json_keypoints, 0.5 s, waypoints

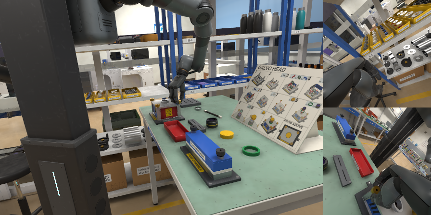R 432 -275 108, 1 0 -100, -88 48 0, 17, tips 17 28 123, 25 63 124, 6 62 124, -14 42 56. L 300 375 88, 0 -1 -100, -71 -70 1, 12, tips 16 -32 123, 25 -61 124, 6 -61 125, -13 -40 67. Base. Camera -589 -522 377, 91 31 -28, 30 -95 -8
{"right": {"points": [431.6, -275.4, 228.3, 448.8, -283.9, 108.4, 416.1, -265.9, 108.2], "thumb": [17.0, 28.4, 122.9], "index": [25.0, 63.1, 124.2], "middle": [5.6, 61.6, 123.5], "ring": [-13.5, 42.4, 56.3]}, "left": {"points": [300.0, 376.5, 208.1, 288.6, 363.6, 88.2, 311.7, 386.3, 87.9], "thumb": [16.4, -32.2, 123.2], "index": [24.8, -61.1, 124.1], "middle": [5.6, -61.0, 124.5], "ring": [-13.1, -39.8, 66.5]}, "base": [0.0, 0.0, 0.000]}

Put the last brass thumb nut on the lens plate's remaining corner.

{"right": {"points": [430.7, -275.0, 226.5, 438.3, -283.7, 106.5, 424.8, -266.2, 106.4], "thumb": [18.1, 44.4, 118.9], "index": [24.0, 54.6, 122.2], "middle": [5.6, 56.0, 122.0], "ring": [-13.4, 42.3, 56.5]}, "left": {"points": [300.6, 376.2, 208.1, 289.1, 363.3, 88.3, 312.1, 386.0, 88.0], "thumb": [16.4, -32.3, 123.2], "index": [24.6, -61.2, 124.1], "middle": [5.6, -61.1, 124.5], "ring": [-13.2, -39.8, 66.6]}}
